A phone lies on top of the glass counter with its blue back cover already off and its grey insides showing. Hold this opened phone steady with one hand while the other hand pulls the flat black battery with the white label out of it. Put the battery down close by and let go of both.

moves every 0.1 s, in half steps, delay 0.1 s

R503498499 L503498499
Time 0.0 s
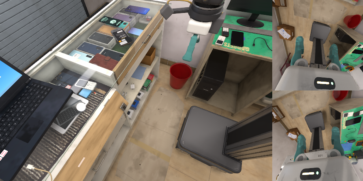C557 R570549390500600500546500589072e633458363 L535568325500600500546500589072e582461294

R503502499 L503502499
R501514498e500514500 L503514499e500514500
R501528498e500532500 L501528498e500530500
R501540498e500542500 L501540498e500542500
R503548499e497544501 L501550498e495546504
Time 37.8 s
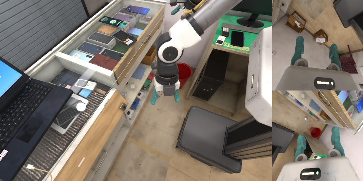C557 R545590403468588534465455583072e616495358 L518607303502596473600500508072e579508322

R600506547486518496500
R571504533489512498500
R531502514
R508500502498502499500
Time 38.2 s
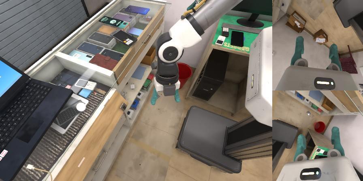C557 R564592412472592529474464590072e626491364 L518606303502596473600500508072e579508322

hold
hold
hold
R503500499 L503500499
R501506498e497508498 L503506499e501510503
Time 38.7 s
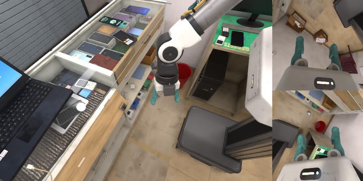C557 R565592412473592528475465590072e626491364 L518606303502596473600500508072e579508322

R501514498e498516499 L501514498e501518503
R501520498e500524500 L501520498e500524500
R503526499e500530500 L501526498e501528498
R503532499e500536500 L503532499e500536500
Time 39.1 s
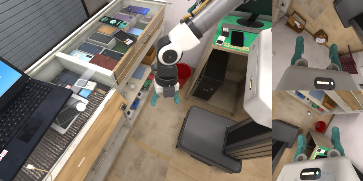C557 R565595412473592528475465590072e626494364 L518609303502596473600500508072e579511322

R501538498e498542499 L503538499e500542500
R501544498e496544500 L501544498e497544501
R501550498e490546501 L501550498e495548504
R503550499e490544501 L500550500e495548504
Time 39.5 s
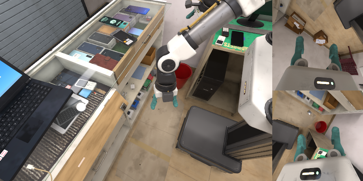C557 R565603412473592528475465590072e626502364 L518618303502596473600500508072e579519322

R503542499e496542500 L502544501e497544501
R503538499e500542500 L503540499e500542500
R501536498e502542501 L501536498e500540500
R501540498e499542502 L501538498e500542500
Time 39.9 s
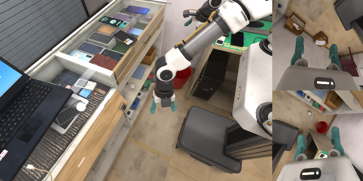C557 R565613412473592528475465590072e625511364 L518628303502596473600500508072e578529322

R501540498e497542501 L501542498e500542500
R501540498e500542500 L503540499e500542500
R501540498e500544500 L503540499e500544500
R503542499e498544499 L501542498e499546502
